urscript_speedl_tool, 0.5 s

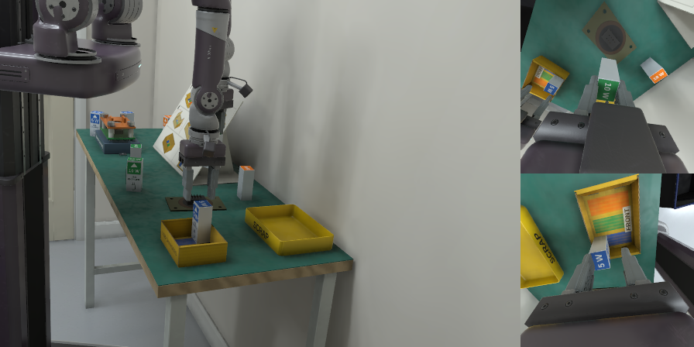R -96 439 1166, -1 100 0, -91 -1 -40, 47. L -90 355 1387, 1 100 0, 58 0 81, 32. Base. Camera 1367, 3 31 95, 99 -10 0

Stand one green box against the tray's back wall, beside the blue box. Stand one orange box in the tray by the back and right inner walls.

speedl(in_tool([0.169, 0.184, -0.018, 0.00, -0.02, 0.17]), a=5) # right
rq_move(127) # right
speedl(in_tool([-0.177, -0.188, 0.013, 0.00, 0.00, 0.57]), a=5) # left
rq_move(176) # left
set_base([0.000, 0.000, 0.000])
